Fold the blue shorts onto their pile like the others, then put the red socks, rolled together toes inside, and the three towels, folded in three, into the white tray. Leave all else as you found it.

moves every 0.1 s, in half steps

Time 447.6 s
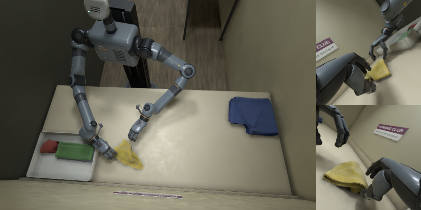C567 R416785285535588468564453439044t517517624i526577625m506577625r485577621e357739397 L452779311471585455546553571041t517482624i526425625m506425625r485425621e543726404

R501500499
R504500496499500501500
R506498495
R506496495
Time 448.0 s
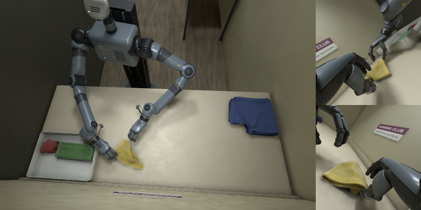C567 R417785284534588468564453440044t517517624i526577625m506577624r485577621e358738397 L452779311471585455546553571041t517482624i526425625m506425625r485425621e543726404

R507496493
R507496493
R506492495
R504492496m500499500
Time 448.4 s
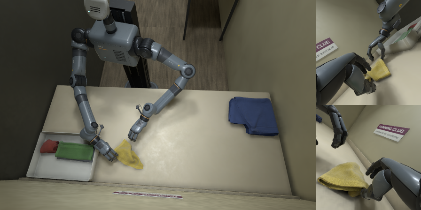C567 R419783283534588468564453440044t517517624i526577625m506577625r485577621e361737395 L452779311471585455546553571041t517482624i526425625m506425625r485425621e543726404

R504494496
R506492495
R506492495
R504492496
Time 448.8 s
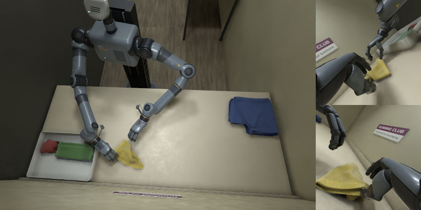C567 R420782282534588468564453440043t517517624i526577625m506576624r485577621e362736394 L452779311471585455546553571041t517482624i526425625m506425625r485425621e543726404

R503494497i500499500
R503496497
R501498499
R500498500
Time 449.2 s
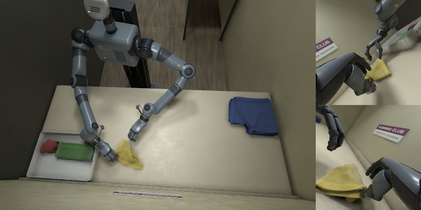C567 R420781281534588468564453440043t517517624i526576625m506576624r485577621e363735394 L452779311471585455546553571041t517482624i526425625m506425625r485425621e543726404

hold
hold
R501500499499500499500t500501500r500498500
R504500496497500497500
R506498495496500496500t501505500i500498500m500499500r501494500
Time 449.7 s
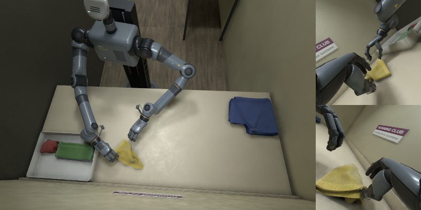C567 R420781281535588467564452440043t517517624i526576625m506576624r485576621e363735394 L452779311471585455546553571041t517482624i526425625m506425625r485425621e543726404

R506498495496500496500t500501500i500499500r500499500
Rr500501500
hold
hold
hold
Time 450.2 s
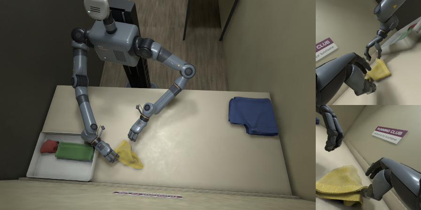C567 R421781280537586465563449441040t517519624i526575625m506575624r485575621e365735394 L452779311471585455546553571041t517482624i526425625m506425625r485425621e543726404

hold
R499502501499502499500t500502500i500499500r500496500
R497502503t501509499i500495500m500498500r501494500
R496502504499500499500t500505500i500496500m500495500r500496500
R496502504t500504500i500495500r500497500
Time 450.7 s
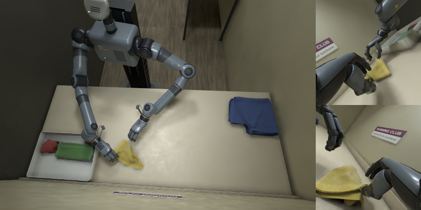C567 R421781280538585464562448441032t517524623i526571625m506573624r485570621e364736394 L452779311471585455546553571041t517482624i526425625m506425625r485425621e543726404

R496502504m500495500r500498500
R497502503499500499500t500504500i500497500m500499500r500496500
R498504504t501513497i499493498m500497499r500495500e491500502
R498504504499500499500t500503500i500496500m500496500
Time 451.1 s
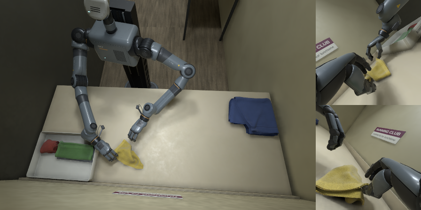C567 R420782281538585464562447442022t517529623i525566624m506569624r486566621e362737395 L452779311471585455546553571041t517482624i526425625m506425625r485425621e543726404

R496502504t500501500i500497500
R496502504t499499502i500498501m500496501r500496500
R497502503499500499500t500502500i500497500m500495500
R497502503t500503500i500496500m500495500r500495500
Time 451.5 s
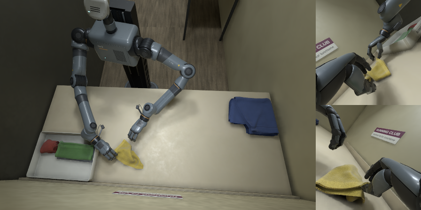C567 R420783282539584463561446442016t517531624i525562625m506564625r486562621e361738396 L452779311471585455546553571041t517482624i526425625m506425625r485425621e543726404

R497502503t500504500i500496500m500495500
R496502504t500506498i500497499m500499499r500496500
R496502504499500499500t500501500i500499500m500498500
R497502503t500503500i500496500m500495500r500495500
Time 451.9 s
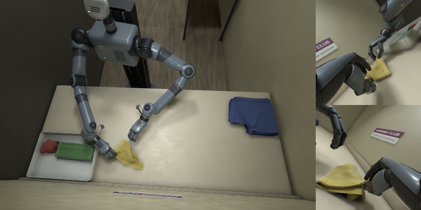C567 R419783282539584462561446442007t517536623i525558624m506560624r486558621e360739397 L452779311471585455546553571041t517482624i526425625m506425625r485425621e543726404

R499502501t500501501i500497501m500496501r500495500
Rt500503500i500496500m500495500r501494500
Rt500504500i500495500m500495500r501494500
Ri499494500m500494500r500495500
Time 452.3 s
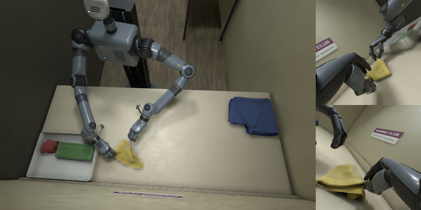C567 R419783283540584462561445442002t517536624i524555625m506555625r487551621e360739397 L452779311471585455546553571041t517482624i526425625m506425625r485425621e543726404

Rt500505500i499494499m500494499
Rt500507498m500497498
Rt502520493i499489495m500493496
Rt504530488i499483493m500490495
Rt504532486i498481492m500489495
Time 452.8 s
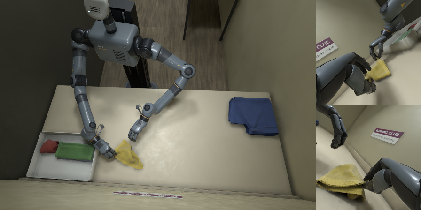C567 R419783283540584462561445442000t516536624i524553625m506553626r487548621e360739397 L452779311471585455546553571041t517482624i526425625m506425625r485425621e543726404

hold
hold
Rt504532485m500488494
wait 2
R501486501500502500500 L503496503
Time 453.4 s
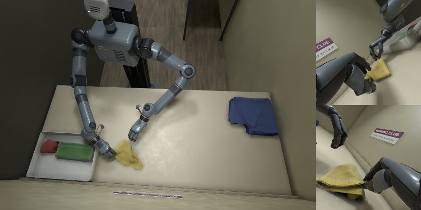C567 R419783283540584462561445442000t516537624i524552625m506553626r487548621e360739397 L452779311471585455546553571041t517482624i526425625m506425625r485425621e543726404

R501472501500504500500 L508492506
R503456503500506500500 L514488512500498500500
R504444504500510500500 L516484515
R504436504500510500500 L519484515
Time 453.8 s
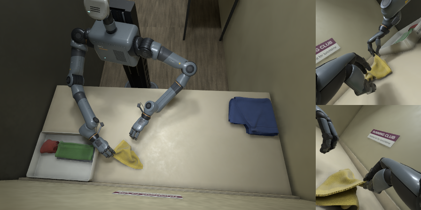C567 R419773283537584460557445439000t516537624i524552625m506553626r487548621e354738398 L455776314471585455545553572041t517482624i526425625m506425625r485425621e545723406

R504438504501510499500 L519484512
R503438503501512499500 L518486511
R501438504500512500500 L515488511499500499500i500499500r500499500
R500436508500512500500 L515486511
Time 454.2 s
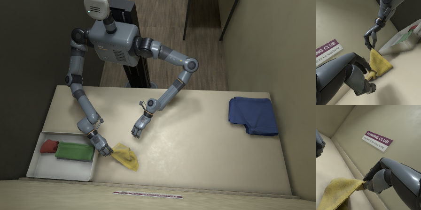C567 R420759284534584457552446434000t516537624i524552625m506553626r487548621e352739399 L459773316472585455545553572041t517482624i526425625m506425625r485424621e548719410

R498438510500514500500 L518486511499500501500t500501500m500499500
R500440508500514500500 L517488509
R500440508500512500500 L517488509499500501500
R498440510500512500500 L515488508
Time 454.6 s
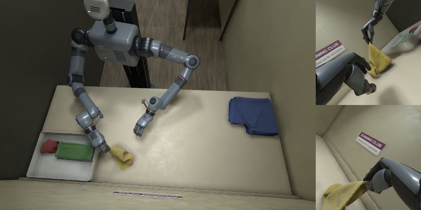C567 R419746286529584454545446429000t516537624i524552625m506553626r487548621e352741400 L463770318471584454545554571042t517482624i526424625m506424625r485424621e549718415

R499440511500514500500 L515488508499500501500t500501500i500499500m500499500r500499500
R499438511500514500500 L514488509
R499438511499512501500 L514488509499500501500
R499438511499512501500 L512490508
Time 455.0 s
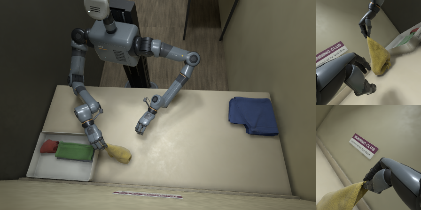C567 R419734288525584451538445425000t516537624i524552625m506553626r487548621e354741400 L466768320470583453544555570043t517483624i526423625m506423625r485423621e550718420

R499440511500512500500i498481492 L511490506499500501500
R498438513500512500500 L511490506
R498438513500512500500 L511490506497500500500
R498440513500512500500t505533485 L510490505
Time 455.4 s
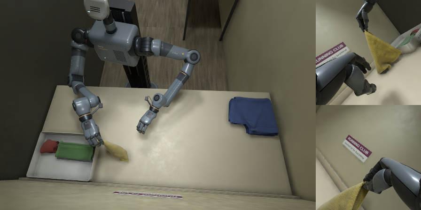C567 R419719290520584449530445422000t516536624i524551625m506553626r487548621e355738397 L469765321470582452544557570044t517483624i526423625m506423625r485423621e551719425

R499438511500510500500 L510492505499500501500
R497440511500510500500 L508492506
R498440513500510500500e495466483 L508492506499500501500
R496440514500512500500e494462481 L508492506
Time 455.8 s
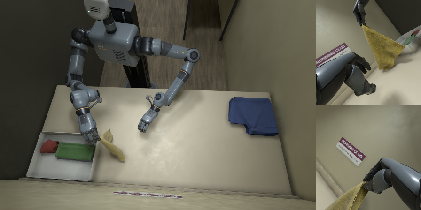C567 R418705293516584448524445420000t515536624i524551625m506553626r487548621e356732394 L471764322469582451543558569044t517483624i526423625m506423625r485423621e551720428

R495440512501512501500 L507494505
R496438514501510501500e502462485 L507494505499500501500
R498442513500510500500e498460486 L506494503
R497452511500508500500 L506494503
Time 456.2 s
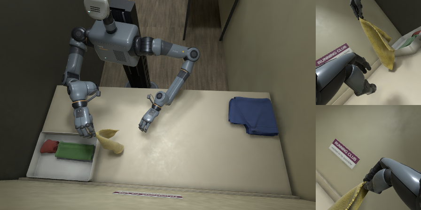C567 R417693296511584447517445418000t515536624i524550625m506553626r487548621e356724390 L472762323469581450543559569044t517483624i526423625m506423625r485423621e551721431

R497466508500506500500 L503496503
R498482504
hold
hold
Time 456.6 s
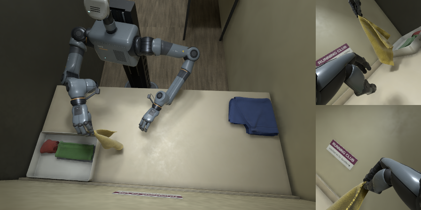C567 R417689296510584447516446418000t515536624i524550625m506553626r487548621e357721389 L472762323469581451543558569044t517483624i526423625m506423625r485423621e551721432

hold
R499498501
hold
hold
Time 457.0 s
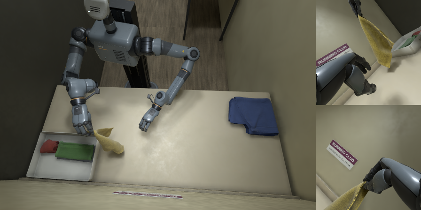C567 R417689297510584446516445418000t515536624i524550625m506553626r487548621e356721389 L472762323469581451543558569044t517483624i526423625m506423625r485423621e551721432

hold
hold
hold
hold
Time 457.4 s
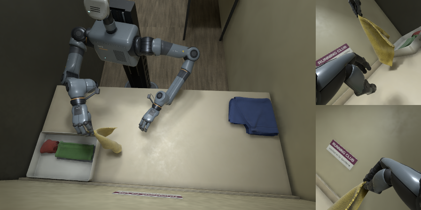C567 R417689297510584446516445418000t515536624i524550625m506553626r487548621e356721389 L472762323469581451543558569044t517483624i526423625m506423625r485423621e551721432

R499500501 L497500500 B499500501
B493500503
B480500506
B466500510
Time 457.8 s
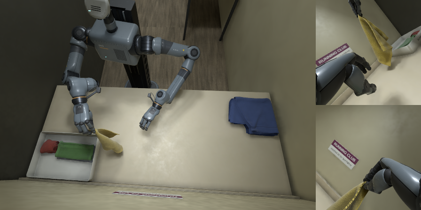C567 R418690299511584447516446417000t515536624i524550625m506553626r487548621e358721393 L473763326469581451543558569044t517483624i526423625m506423625r485423621e552721435

B454499515
B445499519
B442499518
B444499515
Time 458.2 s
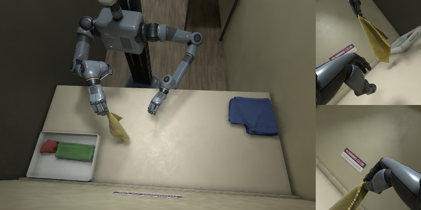C567 R434689325513584447521445419000t515536624i524550625m506553626r487548621e367721411 L487762355472581449539559571044t517483624i526423625m506423625r485423621e559721463

L499500499 B450499513
B460499510
B473499506
L499502496500500500500 B488500502
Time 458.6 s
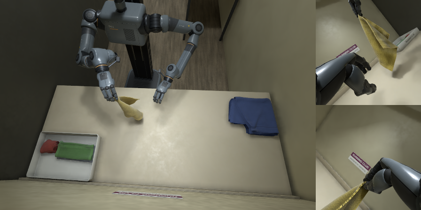C567 R442688341515584447523445420000t515536624i524550625m506553626r487548621e373721426 L495761372473581447537559572044t517483624i526423625m506423625r485423621e563721485

hold
hold
hold
L500498503
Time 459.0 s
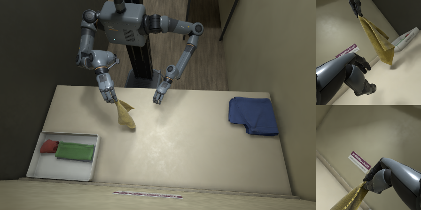C567 R441690339515584448523446419000t515536624i524550625m506553626r487548621e373721427 L494762370473581448537559572044t517483624i526423625m506423625r485423621e563721486

hold
hold
hold
hold
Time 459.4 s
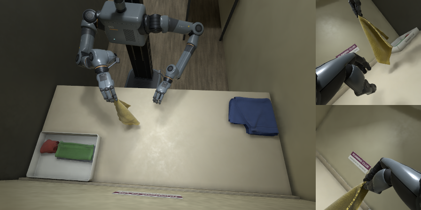C567 R441689339515584448523446419000t515536624i524550625m506553626r487548621e373721427 L494762371473581448537559572044t517483624i526423625m506423625r485423621e563721486

hold
hold
hold
hold
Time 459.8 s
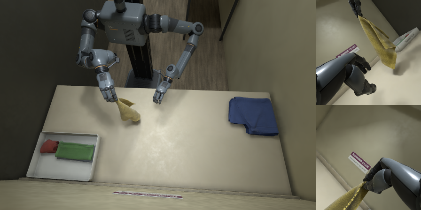C567 R441689340515584448523445419000t515536624i524550625m506553626r487548621e373721427 L494762371473581448537559572044t517483624i526423625m506423625r485423621e563721486

hold
hold
hold
hold
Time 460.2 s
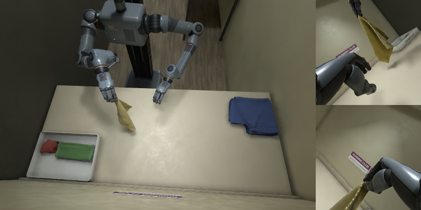C567 R441689340515584448523445419000t515536624i524550625m506553626r487548621e373721427 L494762371473581448537559572044t517483624i526423625m506423625r485423621e563721486

hold
hold
hold
hold
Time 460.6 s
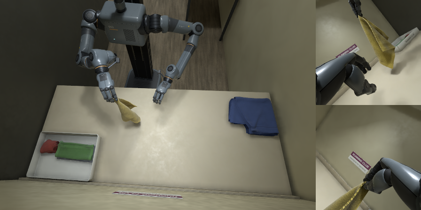C567 R441689340515584448523445419000t515536624i524550625m506553626r487548621e373721427 L494762371473581448537559572044t517483624i526423625m506423625r485423621e563721486

hold
hold
hold
hold
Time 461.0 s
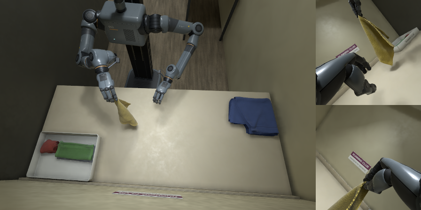C567 R441689340515584448523445419000t515536624i524550625m506553626r487548621e373721427 L494762371473581448537559572044t517483624i526423625m506423625r485423621e563721486

hold
hold
hold
hold
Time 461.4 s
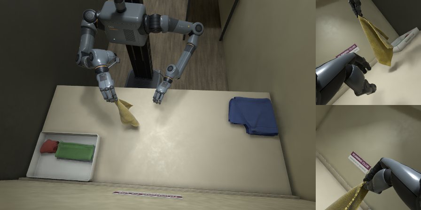C567 R441689340515584448523445419000t515536624i524550625m506553626r487548621e373721427 L494762371473581448537559572044t517483624i526423625m506423625r485423621e563721486

hold
hold
hold
hold
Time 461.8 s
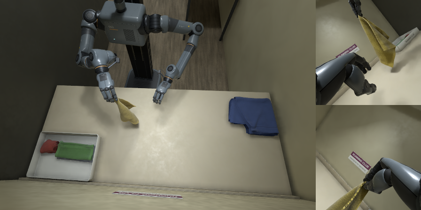C567 R441689340515584448523445419000t515536624i524550625m506553626r487548621e373721427 L494762371473581448537559572044t517483624i526423625m506423625r485423621e563721486

hold
hold
hold
hold
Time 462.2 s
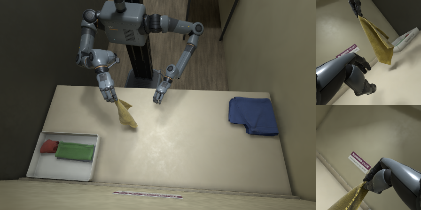C567 R441689340515584448523445419000t515536624i524550625m506553626r487548621e373721427 L494762371473581448537559572044t517483624i526423625m506423625r485423621e563721486

hold
hold
hold
hold
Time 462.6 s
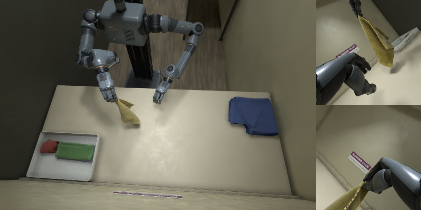C567 R441689340515584448523445419000t515536624i524550625m506553626r487548621e373721427 L494762371473581448537559572044t517483624i526423625m506423625r485423621e563721486

hold
hold
hold
hold
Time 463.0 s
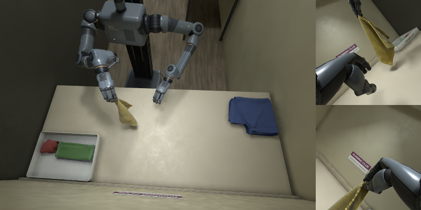C567 R441689340515584448523445419000t515536624i524550625m506553626r487548621e373721427 L494762371473581448537559572044t517483624i526423625m506423625r485423621e563721486

hold
hold
hold
hold
